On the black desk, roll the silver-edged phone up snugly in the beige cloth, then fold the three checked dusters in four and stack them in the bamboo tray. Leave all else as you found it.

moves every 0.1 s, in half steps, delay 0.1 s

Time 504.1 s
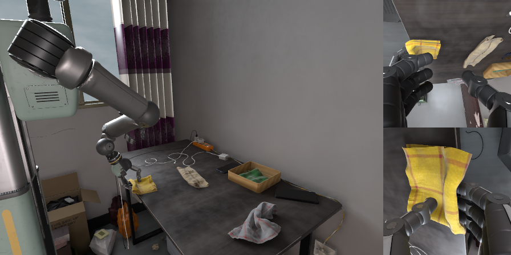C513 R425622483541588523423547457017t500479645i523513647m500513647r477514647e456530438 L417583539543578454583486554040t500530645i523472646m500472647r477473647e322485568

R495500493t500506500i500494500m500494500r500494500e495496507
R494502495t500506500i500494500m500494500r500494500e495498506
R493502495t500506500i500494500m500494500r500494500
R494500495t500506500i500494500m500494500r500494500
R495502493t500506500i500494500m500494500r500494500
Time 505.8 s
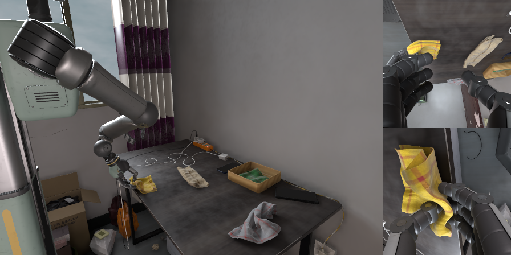C513 R423623482541588523423547457001t500488646i523498646m500506649r477499645e455530440 L417583539543578454583486554040t500530645i523472646m500472647r477473647e322485568

R502486500500498502500e505480513
R504482500498498502500e509476513
R506478501e509474513
R506474503498500504500e513470512
R508470503498498504500e517468510
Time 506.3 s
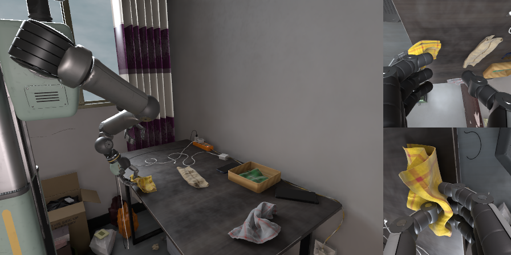C513 R425619483539589523423545456000t500488646i523498645m500506649r477499645e457523443 L417583539543578454583486554040t500530645i523472646m500472647r477473647e322484568

R512466503498498504500e519466508
R514464504498498504500e521462506
R515460506498498504500e523452509
R517460506498498504500e523442513
R520460504498496504500e521438512
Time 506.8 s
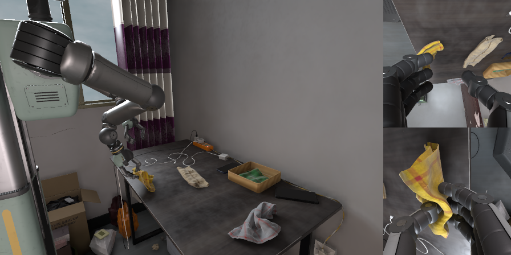C513 R428610484535591521422541453000t500488646i523498645m500506649r477499645e463511446 L417582539543578454583486554040t500530645i523472646m500472647r477473647e322484568

R522460504498496504500e521438508
R522462504e522450500
R524464505498498504500e525450495
R526466505498496504500e521444496
R530466505498496502500e523452491
